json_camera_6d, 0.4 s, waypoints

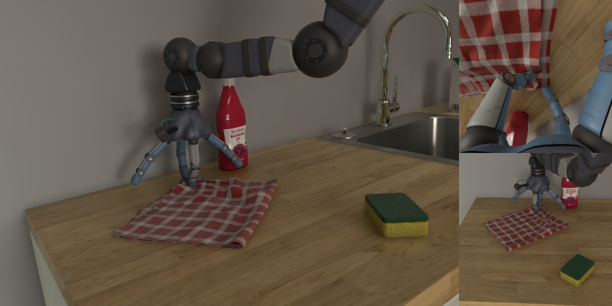R -85 53 828, 4 96 27, -39 -23 89, 24, tips 0 -12 147, 113 0 130, 0 28 147, -114 0 129. Base. Camera 276, -7 -96 -26
{"arm": {"position": [-0.085, 0.053, 0.828], "rotation": [-0.920, 0.138, -0.368, -0.391, -0.232, 0.891], "gripper": 0.024, "thumb": [0.000, -0.012, 0.147], "index": [0.113, 0.000, 0.130], "middle": [0.000, 0.028, 0.147], "ring": [-0.114, 0.000, 0.129]}, "base": [0.000, 0.000, 0.000]}

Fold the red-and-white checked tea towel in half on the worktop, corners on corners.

{"arm": {"position": [-0.084, 0.055, 0.830], "rotation": [-0.920, 0.138, -0.368, -0.391, -0.233, 0.891], "gripper": 0.014, "thumb": [0.000, -0.012, 0.147], "index": [0.114, 0.000, 0.128], "middle": [0.000, 0.016, 0.147], "ring": [-0.114, 0.000, 0.128]}, "base": [0.000, 0.000, 0.000]}
